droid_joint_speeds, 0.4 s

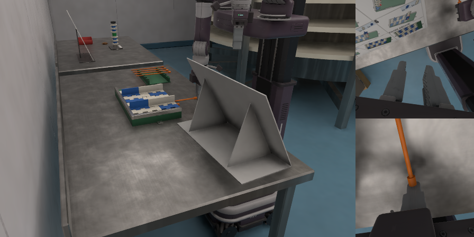R joints -44 57 40 76 -1 7 45, 313 59 38, 0 -1 -100, 0 -100 1, 0. L joints 19 14 4 148 2 15 130, 269 259 311, -1 -1 -100, -49 -87 1, 30. Torso joints 912. Base. Camera 857 1133 520, -34 -83 -44, -93 38 0

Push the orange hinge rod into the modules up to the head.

[0.12, 0.10, -0.11, -0.14, 0.02, 0.15, -0.14, 1.00, 0.00, 0.00, 0.00, 0.00, 0.00, 0.00, 0.00, 0.68, 0.000, 0.000, 0.000, 0.000]
